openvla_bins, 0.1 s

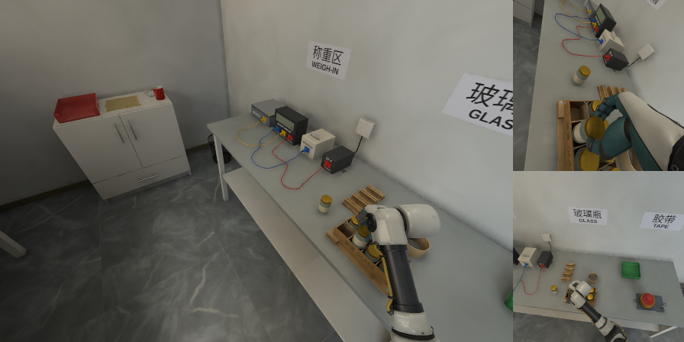R 353 193 675, 1 76 64, 10 -64 76, 37, tips 15 19 124, 24 72 125, 7 71 125, -10 43 56, -22 42 51. Base. Camera 705, 0 -76 -65

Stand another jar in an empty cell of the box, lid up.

128 133 132 128 128 128 59 128 128 128 128 128 128 128 128 128 128 128 128 128 128 128 128 128 128
